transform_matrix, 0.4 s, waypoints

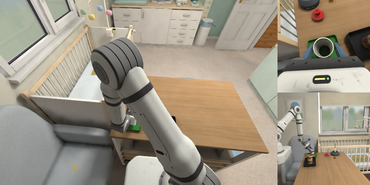R 424 238 70, 65 -13 -75, -20 -98 0, 70. Base. Head 4 49. Camera 2 156 787, 66 5 -75, 8 -100 0
matrix: 0.736 -0.200 0.647 0.424 -0.150 -0.980 -0.132 0.238 0.660 0.000 -0.751 0.070; gripper: 0.070
base: 0.000 0.000 0.000
head: 0.078 0.850

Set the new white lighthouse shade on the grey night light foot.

matrix: 0.736 -0.200 0.647 0.424 -0.151 -0.980 -0.132 0.238 0.660 -0.001 -0.751 0.070; gripper: 0.053
